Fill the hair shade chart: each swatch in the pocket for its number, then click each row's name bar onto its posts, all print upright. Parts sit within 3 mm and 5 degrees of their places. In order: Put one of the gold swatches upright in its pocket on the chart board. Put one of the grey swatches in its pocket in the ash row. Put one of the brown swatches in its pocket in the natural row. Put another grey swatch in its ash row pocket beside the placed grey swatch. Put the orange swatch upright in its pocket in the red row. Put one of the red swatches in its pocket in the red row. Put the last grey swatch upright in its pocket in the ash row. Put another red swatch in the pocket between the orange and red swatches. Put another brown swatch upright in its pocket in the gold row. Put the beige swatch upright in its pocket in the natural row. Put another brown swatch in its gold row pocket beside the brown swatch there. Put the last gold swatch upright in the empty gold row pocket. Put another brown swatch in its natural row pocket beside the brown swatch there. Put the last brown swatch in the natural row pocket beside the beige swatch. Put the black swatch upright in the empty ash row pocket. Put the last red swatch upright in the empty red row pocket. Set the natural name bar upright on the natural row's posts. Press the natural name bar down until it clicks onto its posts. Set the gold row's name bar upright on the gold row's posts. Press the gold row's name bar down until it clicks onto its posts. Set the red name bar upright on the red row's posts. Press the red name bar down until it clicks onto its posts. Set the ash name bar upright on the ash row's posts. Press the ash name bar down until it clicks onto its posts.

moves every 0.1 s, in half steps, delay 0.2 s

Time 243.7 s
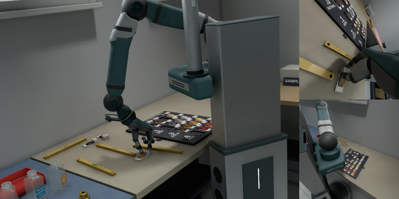C516 R479641575505596473583511554007t516531624i516562625m506543571e485504577

R500480502498498500500t500506499m500500497
R497470512494496501500m500500497
R492464527489494506500
R482464555477488511500m500501497
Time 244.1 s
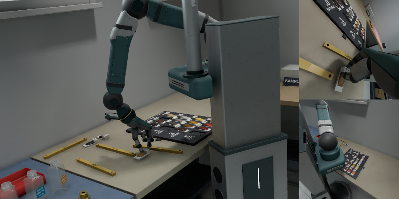C516 R478637576505596471583512555006t516531624i516562625m506544567e487500578

R476466583467480519500
R475474605465472527500
R481480619469466532500
R488486622476460536500
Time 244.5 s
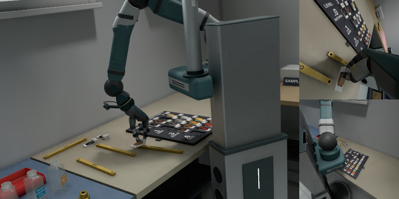C516 R473630592498587451571536561007t516531624i516562625m507545565e491491596

R494490622484458537500
R502492621492454537500
R511496619501452535500
R520498617507452532500
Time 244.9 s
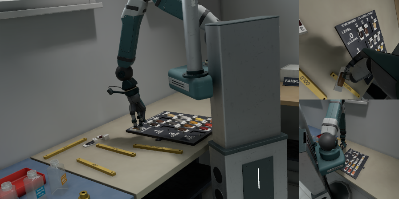C516 R472627620494578438536560571007t516531624i516562625m507545564e500486618

R526500614512450529500
R535502614519448525500
R545504614524448522500
R556508610529448517500
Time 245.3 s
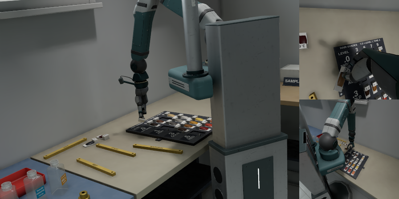C516 R477626643498581441498559581007t516531624i516562625m507545564e510485633

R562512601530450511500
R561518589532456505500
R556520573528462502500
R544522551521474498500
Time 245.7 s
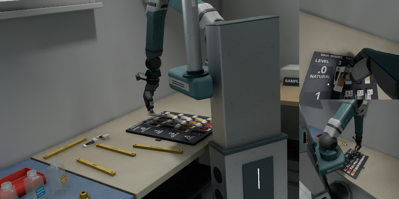C516 R489629666508592461461539584007t516531624i516562625m507545564e519487644

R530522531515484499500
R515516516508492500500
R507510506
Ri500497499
